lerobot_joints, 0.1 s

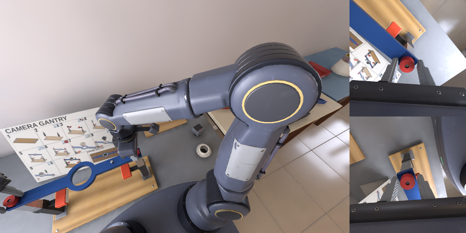R joints -56 22 -11 109 -11 64 157, 306 11 270, 0 0 -100, -97 26 0, 39. L joints -13 -7 -35 113 -25 67 -154, 303 394 269, 1 0 -100, -63 78 0, 39. Torso joints 501. Base. Camera 41 -29 759, 57 -25 -78, -41 -91 0
{"right_j1.pos": -55.9, "right_j2.pos": 22.3, "right_j3.pos": -10.7, "right_j4.pos": 109.4, "right_j5.pos": -11.0, "right_j6.pos": 63.7, "right_j7.pos": 156.7, "right_grip.pos": 35, "left_j1.pos": -12.9, "left_j2.pos": -6.8, "left_j3.pos": -34.9, "left_j4.pos": 112.5, "left_j5.pos": -24.6, "left_j6.pos": 66.8, "left_j7.pos": -154.4, "left_grip.pos": 35, "t1.pos": 500.9, "forward.pos": 0.0, "left.pos": 0.0, "turn_left.pos": 0.0}

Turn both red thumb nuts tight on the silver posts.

{"right_j1.pos": -55.7, "right_j2.pos": 22.3, "right_j3.pos": -10.5, "right_j4.pos": 109.3, "right_j5.pos": -11.1, "right_j6.pos": 63.7, "right_j7.pos": 155.7, "right_grip.pos": 35, "left_j1.pos": -12.9, "left_j2.pos": -6.8, "left_j3.pos": -34.7, "left_j4.pos": 112.5, "left_j5.pos": -24.6, "left_j6.pos": 66.9, "left_j7.pos": -153.3, "left_grip.pos": 35, "t1.pos": 501.1, "forward.pos": 0.0, "left.pos": 0.0, "turn_left.pos": 0.0}
